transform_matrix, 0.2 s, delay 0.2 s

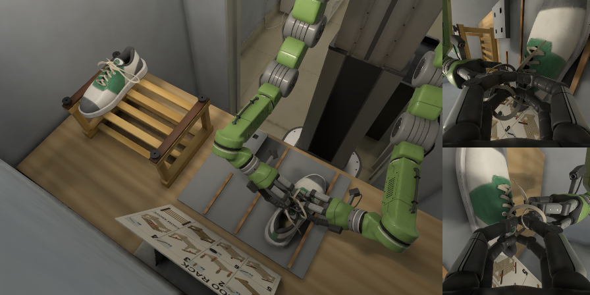R 527 8 128, 2 83 -55, 1 55 83, 0, tips 18 -2 144, 18 9 144, -18 6 143, -18 -6 142. L 511 50 127, -2 -83 -56, 1 56 -83, 0, tips 17 5 131, 18 -5 130, -18 -7 144, -18 4 142. Base. Camera 880 50 1024, -39 -30 -87, -55 84 -4
right matrix: -1.000 0.010 0.021 0.527 0.023 0.553 0.833 0.008 -0.003 0.833 -0.553 0.128; gripper: 0.000; thumb: 0.018 -0.002 0.144; index: 0.018 0.009 0.144; middle: -0.018 0.006 0.143; ring: -0.018 -0.006 0.142
left matrix: -1.000 0.011 -0.015 0.511 0.019 0.557 -0.831 0.050 -0.001 -0.831 -0.557 0.127; gripper: 0.000; thumb: 0.017 0.005 0.131; index: 0.018 -0.005 0.130; middle: -0.018 -0.007 0.144; ring: -0.018 0.004 0.142
base: 0.000 0.000 0.000

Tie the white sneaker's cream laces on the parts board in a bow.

right matrix: -1.000 0.015 0.016 0.527 0.022 0.694 0.720 -0.002 0.000 0.720 -0.694 0.123; thumb: 0.018 0.003 0.141; index: 0.018 -0.002 0.139; middle: -0.018 -0.004 0.138; ring: -0.018 0.004 0.137
left matrix: -1.000 0.012 -0.014 0.512 0.019 0.697 -0.717 0.061 0.001 -0.717 -0.697 0.122; thumb: 0.018 -0.013 0.116; index: 0.018 0.022 0.108; middle: -0.018 0.002 0.139; ring: -0.018 -0.003 0.139
